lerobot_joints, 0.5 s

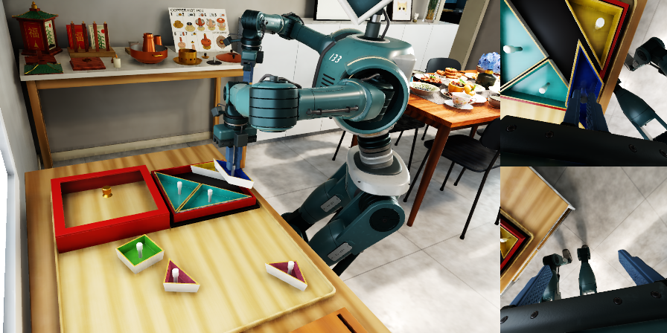R joints 101 51 -85 120 -77 98 -109, 373 -185 236, 0 0 -100, 0 -100 0, 110. L joints 101 49 -111 124 -91 76 18, 363 176 106, 0 0 -100, -83 -56 0, 12. Torso joints 362. Base. Camera 255 1090 617, 6 -87 -49, -99 -11 8
{"right_j1.pos": 100.8, "right_j2.pos": 51.1, "right_j3.pos": -85.0, "right_j4.pos": 120.5, "right_j5.pos": -77.3, "right_j6.pos": 98.0, "right_j7.pos": -109.4, "right_grip.pos": 100, "left_j1.pos": 100.5, "left_j2.pos": 48.9, "left_j3.pos": -110.8, "left_j4.pos": 124.3, "left_j5.pos": -91.2, "left_j6.pos": 75.7, "left_j7.pos": 18.4, "left_grip.pos": 11, "t1.pos": 361.8, "forward.pos": 0.0, "left.pos": 0.0, "turn_left.pos": 0.0}

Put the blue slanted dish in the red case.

{"right_j1.pos": 100.7, "right_j2.pos": 51.1, "right_j3.pos": -85.0, "right_j4.pos": 120.5, "right_j5.pos": -77.3, "right_j6.pos": 98.0, "right_j7.pos": -109.4, "right_grip.pos": 100, "left_j1.pos": 99.3, "left_j2.pos": 46.6, "left_j3.pos": -110.8, "left_j4.pos": 123.5, "left_j5.pos": -92.4, "left_j6.pos": 75.2, "left_j7.pos": 19.9, "left_grip.pos": 0, "t1.pos": 361.8, "forward.pos": -0.1, "left.pos": 0.1, "turn_left.pos": 0.0}
